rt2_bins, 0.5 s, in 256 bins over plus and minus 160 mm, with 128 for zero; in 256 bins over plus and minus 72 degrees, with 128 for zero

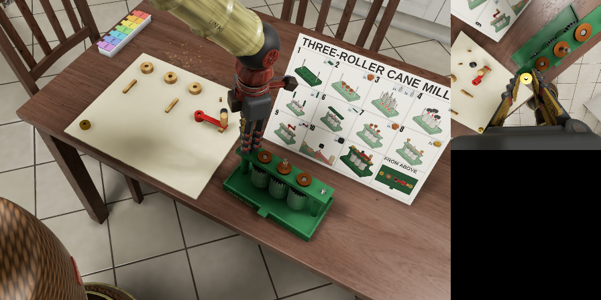R 651 91 162, 0 0 -100, -15 -99 0, 27. Camera 356 -373 898, 26 51 -82, 90 -44 1

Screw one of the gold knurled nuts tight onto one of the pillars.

0 128 128 124 128 128 121 220
